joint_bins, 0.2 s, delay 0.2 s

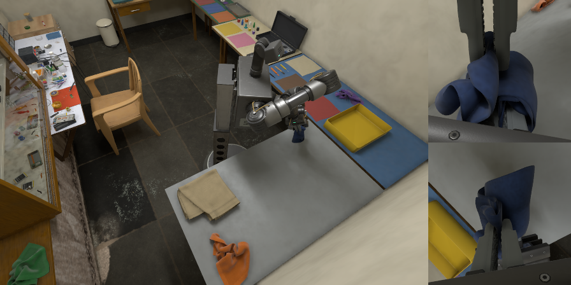R joints 118 -18 -126 141 -71 -25 161, 398 -85 949, 53 -6 -85, -84 10 -53, 7. L joints 23 4 -25 93 -75 -2 160, 415 -105 899, -11 -98 -14, -69 18 -70, 5. Torso joints 733. Base. Camera -115 -977 2038, -3 56 -83, 100 7 1

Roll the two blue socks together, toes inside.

126 131 127 126 129 128 123 11 132 129 124 122 131 133 103 12 128 128 128 128
